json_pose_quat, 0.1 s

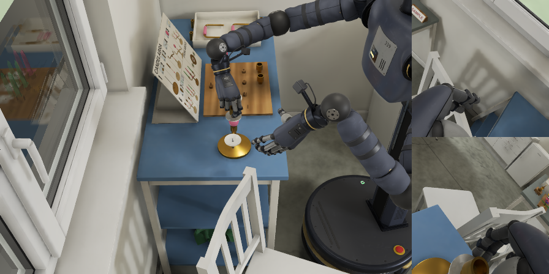R 588 -92 197, 0 0 -100, -15 99 0, 36, tips 15 21 125, 24 72 125, 7 72 125, -10 40 66, -21 39 59. L 551 218 394, 25 -80 -55, -75 -52 42, 96, tips 15 12 123, 21 -106 124, 4 -106 125, -13 -107 122, -28 -104 102. Base. Camera 843 1122 1332, -9 -69 -72, -98 18 -6
{"right": {"position": [0.588, -0.092, 0.197], "rotation": [0.000, -0.078, 0.997, -0.002], "gripper": 0.036, "thumb": [0.015, 0.021, 0.125], "index": [0.024, 0.072, 0.125], "middle": [0.007, 0.072, 0.125], "ring": [-0.010, 0.040, 0.066], "little": [-0.021, 0.039, 0.059]}, "left": {"position": [0.551, 0.218, 0.394], "rotation": [0.371, 0.819, -0.320, 0.298], "gripper": 0.096, "thumb": [0.015, 0.012, 0.123], "index": [0.021, -0.106, 0.124], "middle": [0.004, -0.106, 0.125], "ring": [-0.013, -0.107, 0.122], "little": [-0.028, -0.104, 0.102]}, "base": [0.000, 0.000, 0.000]}

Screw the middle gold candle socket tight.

{"right": {"position": [0.588, -0.091, 0.197], "rotation": [0.003, -0.300, 0.954, -0.001], "gripper": 0.028, "thumb": [0.015, 0.026, 0.125], "index": [0.024, 0.069, 0.125], "middle": [0.007, 0.067, 0.125], "ring": [-0.010, 0.041, 0.066]}}
